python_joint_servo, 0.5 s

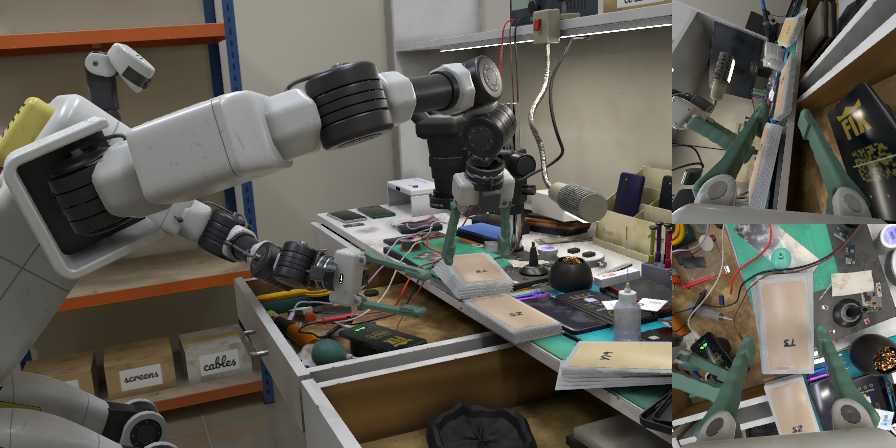R joints 149 34 -109 62 -72 32 49, 772 -310 64, 11 35 -93, 96 -28 1, 93. L joints 97 -7 -90 83 15 -35 -27, 627 -340 22, 59 -79 -14, -21 1 -98, 48. Torso joints 201. Camera 31 -1348 409, 40 89 -21, 90 -42 -8
right.servo_j([2.594, 0.586, -1.899, 1.074, -1.264, 0.561, 0.855])
right.gripper.move(0.093)
left.servo_j([1.689, -0.130, -1.573, 1.443, 0.268, -0.609, -0.470])
left.gripper.move(0.048)
torso.move(0.201)

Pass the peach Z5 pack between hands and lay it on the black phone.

right.servo_j([2.672, 0.717, -2.039, 1.101, -1.317, 0.647, 0.597])
left.servo_j([1.690, -0.130, -1.573, 1.444, 0.269, -0.610, -0.470])
